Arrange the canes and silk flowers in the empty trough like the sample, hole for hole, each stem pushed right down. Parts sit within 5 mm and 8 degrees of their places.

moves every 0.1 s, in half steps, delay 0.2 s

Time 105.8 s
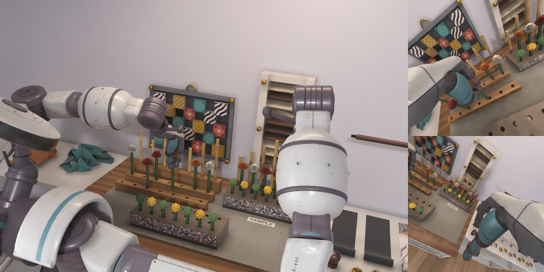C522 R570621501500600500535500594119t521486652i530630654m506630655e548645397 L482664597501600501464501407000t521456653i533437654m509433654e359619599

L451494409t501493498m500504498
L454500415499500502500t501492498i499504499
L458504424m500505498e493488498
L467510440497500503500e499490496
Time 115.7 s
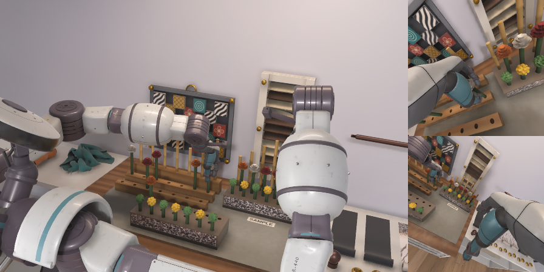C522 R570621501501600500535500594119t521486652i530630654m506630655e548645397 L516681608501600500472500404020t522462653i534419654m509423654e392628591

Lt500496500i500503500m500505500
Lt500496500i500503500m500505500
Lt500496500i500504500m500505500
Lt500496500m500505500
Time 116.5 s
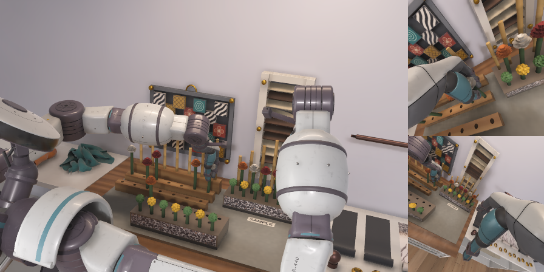C522 R570621501501600500535500594119t521486652i530630654m506630655e548645397 L516681608501600500472500404002t522453653i534427654m509434654e392628591

Lt501491498m500505499
L500490500t501493498m500504499
L500470500t500496499i500501499e503476495
L500444500t500497499i500504498
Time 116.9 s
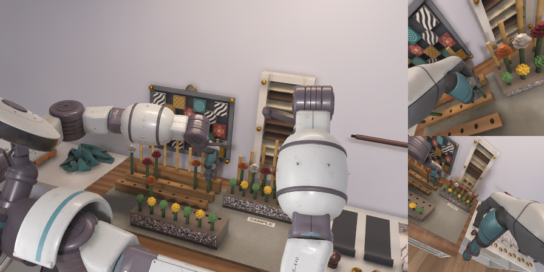C522 R570621501501600500535500594119t521486652i530630654m506630655e548645397 L516681608501600500472500404000t522451653i533426655m509435654e392628591

L500422500t500496499m500501500
L486420485
L463434460500502500500t501495499e470460505
Re500504500 L440456434m500502499e450466515
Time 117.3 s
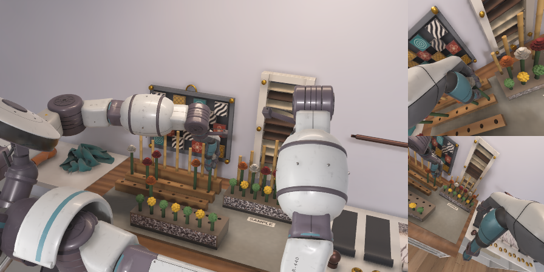C522 R570621501501600500535500594119t521486652i530630654m506630655e548645397 L516669608501600500472500404000t521451653i534427654m509436654e392622589

L425472422498504500500t501495498e438470517
Re501504504 L419490415497506503500t501494498i499504499
L419494413497508503500i499505499m499502499
L420496411t501494498
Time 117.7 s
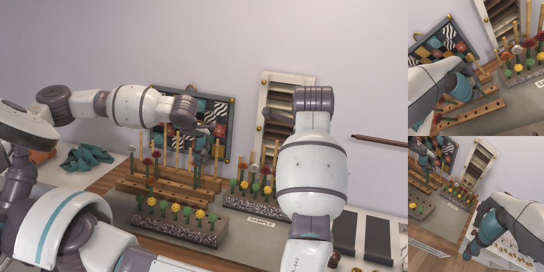C522 R570621501500600500535500594119t521486652i530630654m506630655e549645397 L504661595501600500470501405000t521450652i534427654m509436654e383615592

L418502411497506503500m499503499
L423504416497506503500e455494511
L427506423e465492507
L441508436499502502500e476494504
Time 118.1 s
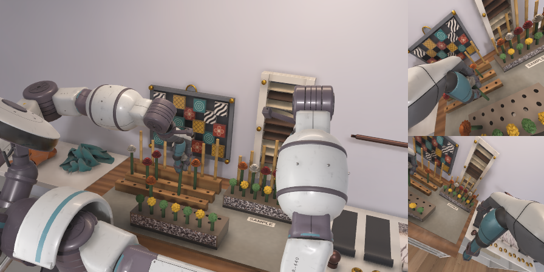C522 R570621501500600500535500594119t521486652i530630654m506630655e548645397 L487660577501600500466500406000t521450652i534428654m508437654e372613595

L460510454499502502500e483498504
L477510475
L491506490
hold
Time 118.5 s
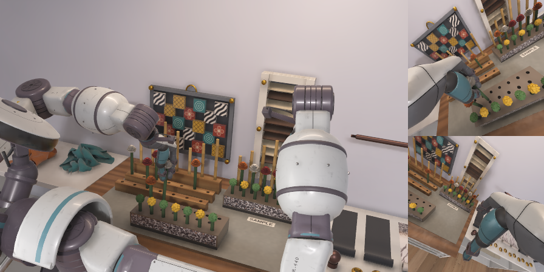C522 R570621501501600500535500594119t521486652i530630654m506630655e549645397 L477662565501600500464500407000t521450652i534428654m508437654e366612596

hold
hold
hold
L498506500503500497500
L498514499505500495500
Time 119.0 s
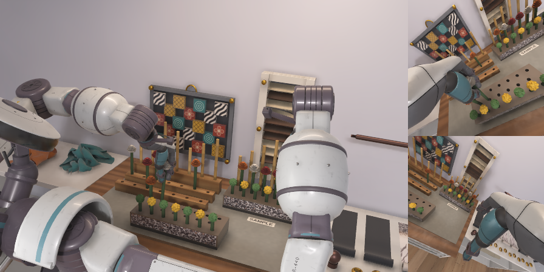C522 R570621501501600500535500594119t521486652i530630654m506630655e548645397 L476662565500600499464499407000t521450652i534428654m508437654e365612596

L496518499505500495500t501496499i499504499m500501499
L498516499505500497500t501499500i499502499m501500500
L500514500m500499500
L500516500
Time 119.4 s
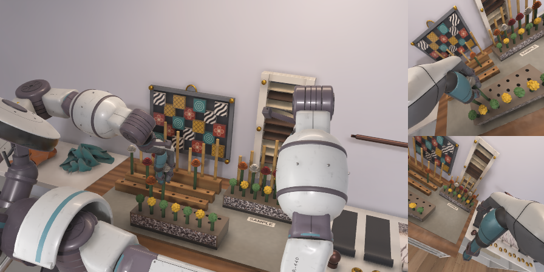C522 R570621501501600500535500594119t521486652i530630654m506630655e548645397 L476665565503600502464502407000t521450652i534428654m508437654e365613597

L500518500
L500524500t501496499m500501499
L497530497501500498500
L497536495503500497500i500503500e499512504
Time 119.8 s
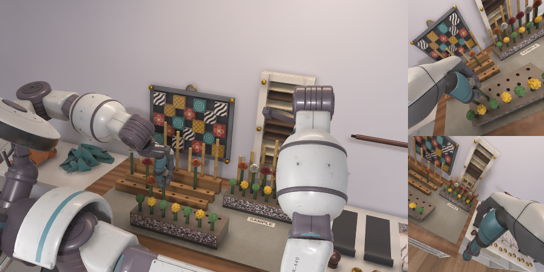C522 R570621501501600500535500594119t521486652i530630654m506630655e548645397 L476668565503600503464504407000t521451653i533428654m508436654e365615597

L495540495505500497500t501495499m500501500
L497540495505500497500t501494498i499504499m500502500
L497534497
L500524500m500502499
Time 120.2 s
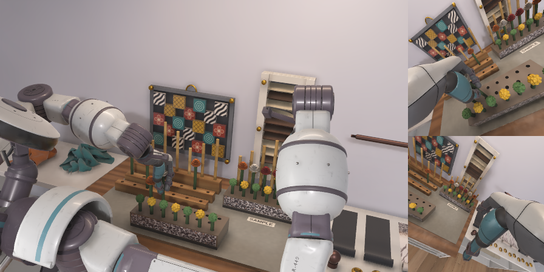C522 R570621501501600500535500594119t521486652i530630654m506630655e548645397 L475674564505600505464507407000t522450653i534428654m509437653e365617598

L500516502t501493498
hold
Lm500501500
hold
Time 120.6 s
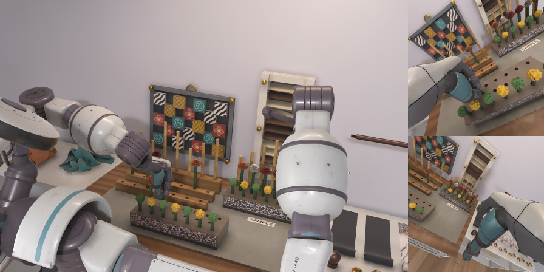C522 R570621501501600500535500594119t521486652i530630654m506630655e548645397 L475678564506600507464509407000t522449652i533429654m508439652e366620598

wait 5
L500498500
L500492500
L500486502499500502500
L502484501497500503500
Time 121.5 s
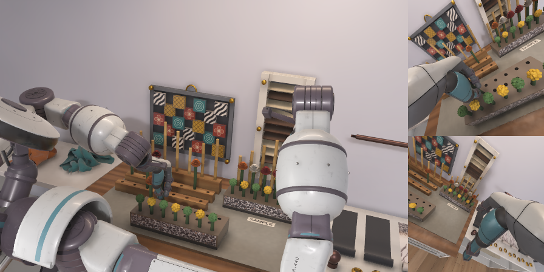C522 R570621501501600500535500594119t521486652i530630654m506630655e548645397 L475678564506600507464508407000t522449652i533429654m509438653e366620598

L502486500495500503500
L502490500495500505500e501490498
L502492501495500505500e501490498
L502494501495500505500
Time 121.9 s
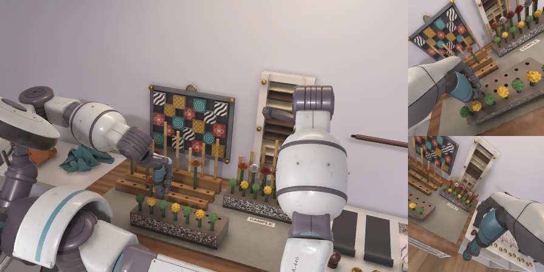C522 R570621501501600500535500594119t521486652i530630654m506630655e548645397 L475675563504600504464505407000t522449652i533428654m509438653e366619598

L502492501495500505500
L500496500495500505500
hold
L500500500
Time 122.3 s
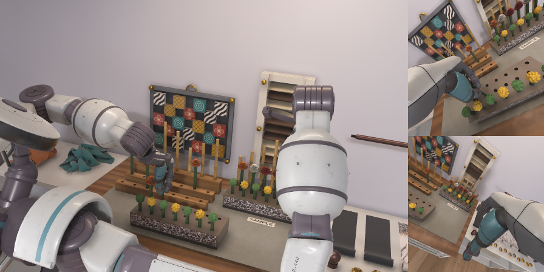C522 R570621501501600500535500594119t521486652i530630654m506630655e548645397 L476674564500600501464501407000t523449652i533428654m509438653e366617598

Lt499494498m500502499
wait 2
Lt499497499i500502500m500501500
hold
Lm500501499
Lt500496499m500501500
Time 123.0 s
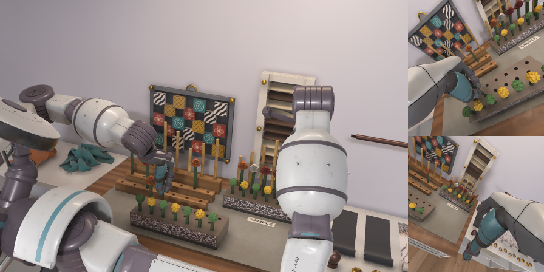C522 R570621501501600500535500594119t521486652i530630654m506630655e548645397 L476674564499600500464500407000t522449652i533428654m509438653e367617597

hold
hold
L501506498498500500500
L501514498
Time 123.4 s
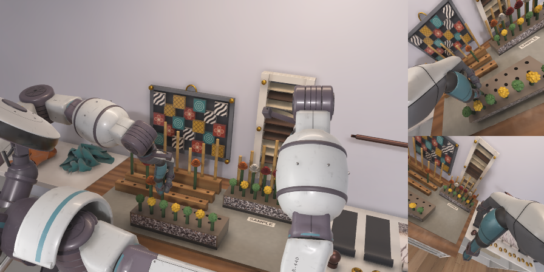C522 R570621501501600500535500594119t521486652i530630654m506630655e548645397 L476674564499600500464500407000t523449653i534428655m509438654e367617597

L501518498498500499500
L500516498
L500518500
L500522500
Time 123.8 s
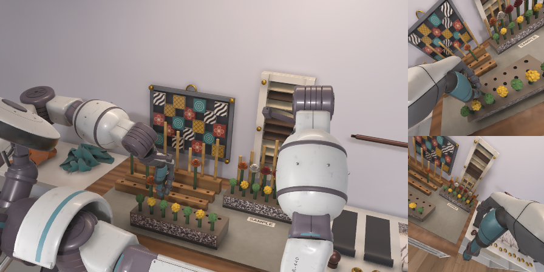C522 R570621501501600500535500594119t521486652i530630654m506630655e548645397 L476676563499600499464499407000t523449653i534428655m509438654e367619598

L500522502498500500500
L499518504496500499500
L500514506494500500500
L497514505494500500500e487508505
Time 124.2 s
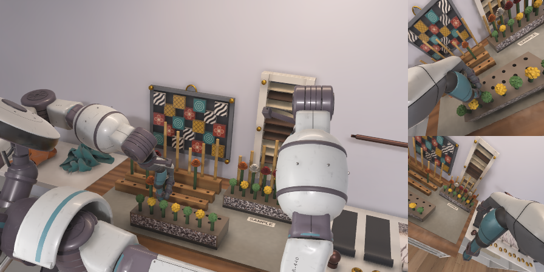C522 R570621501501600500535500594119t521486652i530630654m506630655e548645397 L476680563500600498464498407000t523449653i534428655m509438654e367622598

L499508502
hold
hold
hold
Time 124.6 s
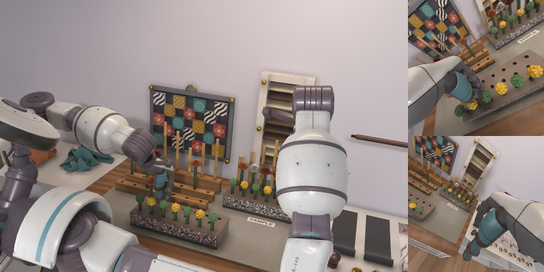C522 R570621501501600500535500594119t521486652i530630654m506630655e548645397 L475683564500600494464495407000t523449653i534428655m509438654e365624599

Lt499495498i499503499m500501499
Lt499499499i500501499m500497500
Lt499506500i500498500m500491501
Lt499510501i500496500m500486501
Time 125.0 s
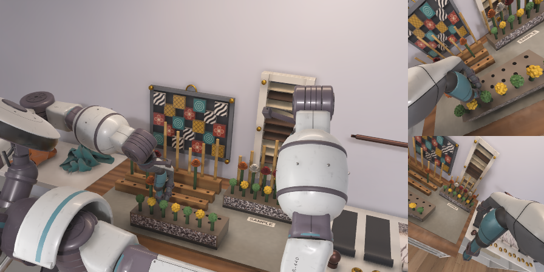C522 R570621501501600500535500594119t521486652i530630654m506630655e548645397 L476683564500600494464495407000t523449653i533428655m509438654e365624599

Lt499510501i500496500m501487501
Li500497500m501489501
Lm500496500
Lm499500500
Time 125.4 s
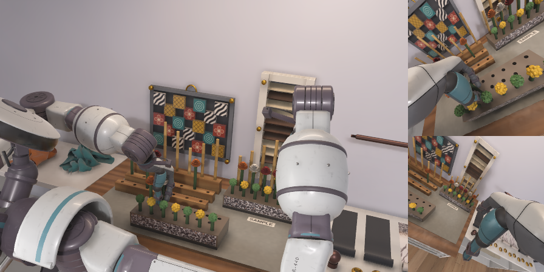C522 R570621501501600500535500594119t521486652i530630654m506630655e548645397 L476683564500600494464495407013t521459653i534424654m509425654e365624599

Lm500502500
L502492501
L503482505
L503476505
